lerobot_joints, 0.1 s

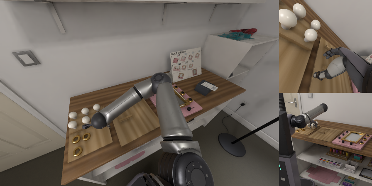R joints 113 38 56 122 -118 -84 124, 467 -114 72, 0 -1 -100, 79 -61 1, 58, tips 13 4 105, 20 74 105, 5 75 105, -8 34 55. Torso joints 701. Base. Head -40 43. Camera 114 -55 599, 56 -47 -68, -64 -76 0
{"j1.pos": 112.5, "j2.pos": 38.5, "j3.pos": 56.4, "j4.pos": 121.6, "j5.pos": -118.0, "j6.pos": -83.9, "j7.pos": 124.0, "grip.pos": 72, "thumb_x.pos": 12.7, "thumb_y.pos": 4.1, "thumb_z.pos": 104.7, "index_x.pos": 20.4, "index_y.pos": 74.3, "index_z.pos": 105.2, "middle_x.pos": 5.5, "middle_y.pos": 75.2, "middle_z.pos": 104.9, "ring_x.pos": -8.1, "ring_y.pos": 33.5, "ring_z.pos": 55.2, "t1.pos": 700.9, "forward.pos": 0.0, "left.pos": 0.0, "turn_left.pos": 0.0, "pan.pos": -40.1, "tilt.pos": 42.9}

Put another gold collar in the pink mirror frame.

{"j1.pos": 108.2, "j2.pos": 23.0, "j3.pos": 62.0, "j4.pos": 109.8, "j5.pos": -111.6, "j6.pos": -87.3, "j7.pos": 128.6, "grip.pos": 73, "thumb_x.pos": 12.7, "thumb_y.pos": 3.8, "thumb_z.pos": 104.7, "index_x.pos": 20.4, "index_y.pos": 74.5, "index_z.pos": 105.2, "middle_x.pos": 5.7, "middle_y.pos": 75.8, "middle_z.pos": 105.1, "ring_x.pos": -8.1, "ring_y.pos": 33.4, "ring_z.pos": 55.1, "t1.pos": 701.6, "forward.pos": 0.0, "left.pos": 0.0, "turn_left.pos": 0.0, "pan.pos": -40.1, "tilt.pos": 42.9}
